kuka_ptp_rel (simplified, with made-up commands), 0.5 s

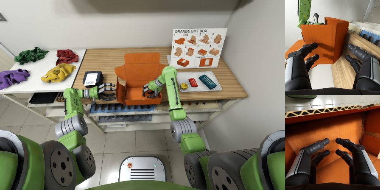R joints -6 8 38 61 71 -124 -29, 562 -30 902, 5 47 -88, 7 88 47, 15, tips 19 -15 145, 18 16 146, -18 16 147, -18 -16 146. L joints 30 11 46 19 125 -134 -57, 544 198 950, 19 -97 -17, -4 16 -99, 77, tips 18 47 146, 18 -46 146, -18 -46 146, -18 46 146. Torso joints 737. Base. Head 0 56. Camera 101 0 1572, 56 0 -83, 0 -100 0

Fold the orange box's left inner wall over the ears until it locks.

R: PTP_REL {A1 0.00, A2 -0.04, A3 0.01, A4 0.06, A5 0.02, A6 -0.01, A7 0.01}
R: GRIP(27.0)
R: SET_thumb({thumb_x 0.1, thumb_y 0.4, thumb_z 1.1})
L: PTP_REL {A1 -5.72, A2 -1.27, A3 2.27, A4 1.44, A5 -0.20, A6 2.39, A7 1.47}
L: GRIP(32.5)
L: SET_thumb({thumb_x 0.0, thumb_y -25.0, thumb_z -3.0})
L: SET_index({index_x 0.0, index_y 34.9, index_z -5.8})
L: SET_middle({middle_x 0.0, middle_y 34.4, middle_z -6.0})
L: SET_ring({ring_x 0.0, ring_y -34.4, ring_z -6.0})
